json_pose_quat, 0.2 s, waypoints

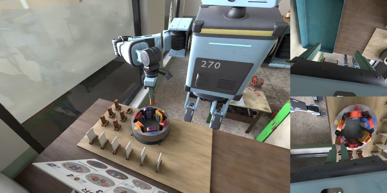R 328 -303 1042, 0 -1 -100, 99 16 0, 14. L 530 372 1229, 0 0 -100, 0 -100 0, 110. Base. Camera 840 -101 1474, -71 -33 -63, -39 92 -5
{"right": {"position": [0.328, -0.303, 1.042], "rotation": [0.001, 0.648, 0.761, -0.003], "gripper": 0.014}, "left": {"position": [0.530, 0.372, 1.229], "rotation": [0.002, 1.000, -0.001, -0.001], "gripper": 0.110}, "base": [0.000, 0.000, 0.000]}

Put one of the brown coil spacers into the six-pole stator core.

{"right": {"position": [0.328, -0.288, 1.033], "rotation": [-0.002, 0.700, 0.714, 0.000], "gripper": 0.008}, "left": {"position": [0.530, 0.371, 1.229]}}
